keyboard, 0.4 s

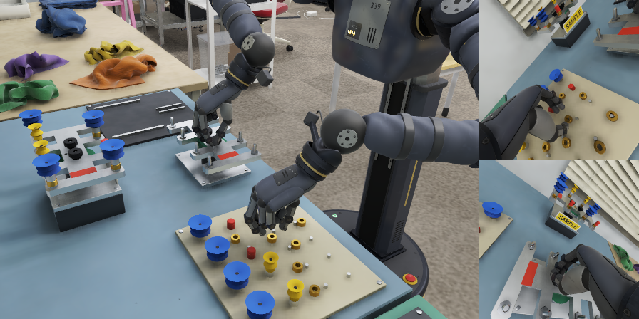R -54 465 854, 0 100 0, -96 0 -28, 0, tips 26 48 119, 23 54 124, 6 59 125, -10 43 56, -22 42 51. L 65 509 603, 0 100 1, 99 0 17, 26, tips 15 -26 124, 24 -67 125, 6 -67 125, -10 -40 66, -22 -39 60. Base. Camera 547, 0 52 85, 100 -1 0

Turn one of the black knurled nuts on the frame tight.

R> e6 thumb -1 2 -1 index -1 -2 -1 middle -1 0 1 L> x1
